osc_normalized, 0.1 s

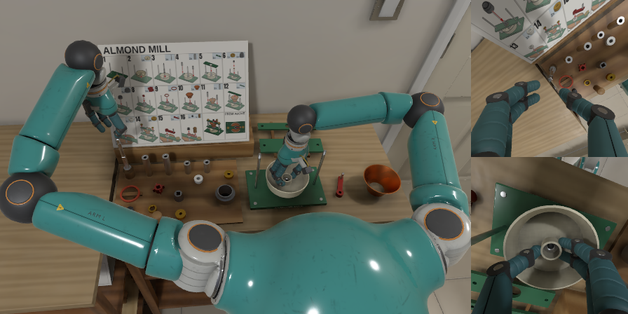R 407 -23 58, -1 1 -100, -34 94 2, 24, tips 0 -20 145, 12 22 146, -12 21 146. L 478 458 222, 9 3 -100, -64 -76 -8, 29, tips 0 24 145, 12 -23 147, -12 -23 147. Base. Camera -191 207 890, 63 -8 -77, -9 -100 2

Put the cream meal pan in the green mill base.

[0.001, 0.001, -0.039, 0.000, 0.000, 0.000, 0.85, 0.000, 0.000, 0.000, 0.000, 0.000, 0.000, 0.000, 0.000, 0.000, 0.000, 0.000, 0.000, 0.000, 0.000, 0.000, 0.53, 0.000, 0.000, 0.000, 0.000, 0.000, 0.000, 0.000, 0.000, 0.000, 0.000, 0.000, 0.000]
